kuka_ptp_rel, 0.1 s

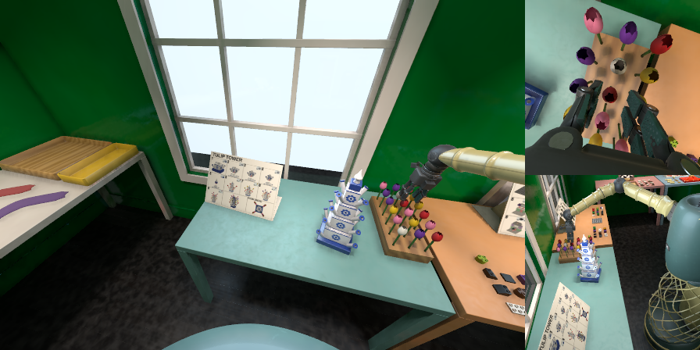R joints 112 45 45 73 -67 -61 16, 906 -467 200, 11 1 -99, 4 -100 -1, 44. Torso joints 652. Base. Camera 134 22 793, 76 21 -61, 27 -96 0

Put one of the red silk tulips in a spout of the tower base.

PTP_REL {A1 -0.45, A2 0.02, A3 0.21, A4 -0.02, A5 -0.26, A6 0.23, A7 0.13}
